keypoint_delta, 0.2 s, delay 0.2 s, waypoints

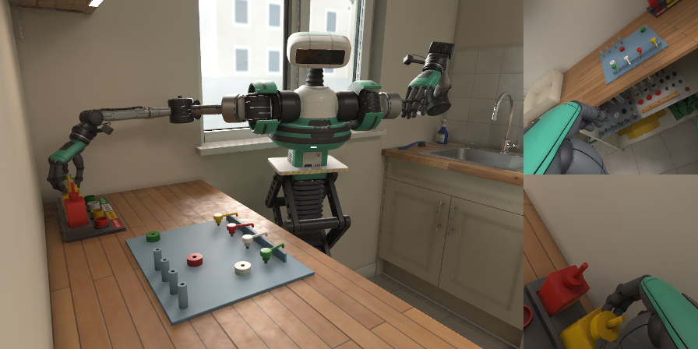R -578 311 1021, -1 100 0, -51 0 -86, 29, tips 14 26 124, 25 70 125, 7 70 125, -9 40 61, -21 40 55. L 491 101 1144, 0 100 0, 75 0 66, 96, tips 15 12 123, 21 -106 124, 4 -106 125, -13 -107 122, -28 -104 102. Base. Camera 438, 0 26 97, 100 0 0

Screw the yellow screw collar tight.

R500500500509500465491500535t506532487i497482495m499484494r500500497l500501496 L501500499500500501500500501 B500500500
